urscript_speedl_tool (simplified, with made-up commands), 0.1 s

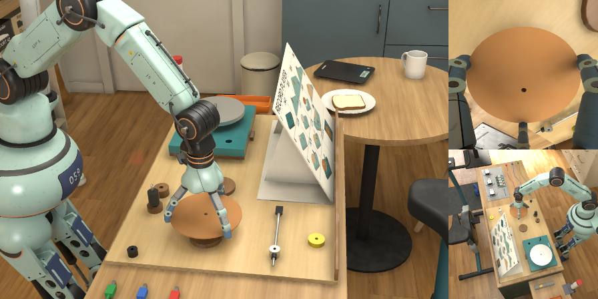R -82 810 1016, 0 100 0, 100 0 9, 142, tips 0 -87 143, 77 45 142, -78 45 142. Base. Camera 869, -2 53 85, 100 5 0

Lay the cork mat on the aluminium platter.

speedl(in_tool([0.217, 0.030, -0.073, 0.00, 0.00, 0.00]), a=5)
rq_move(0)
set_thumb([0.000, 0.000, 0.000])
set_index([0.000, 0.000, 0.000])
set_middle([0.000, 0.000, 0.000])
set_base([0.000, 0.000, 0.00])
